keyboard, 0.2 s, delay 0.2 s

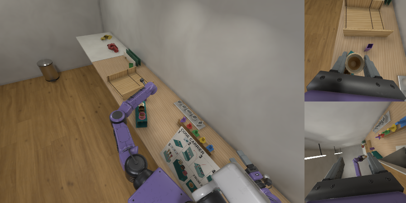R 484 690 310, -21 6 98, -1 100 -6, 70. L -30 814 897, -31 76 57, 88 1 47, 50. Base. Camera 1065, 5 71 70, 100 -7 0

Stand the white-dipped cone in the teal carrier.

L> a1 f33 w2 x2
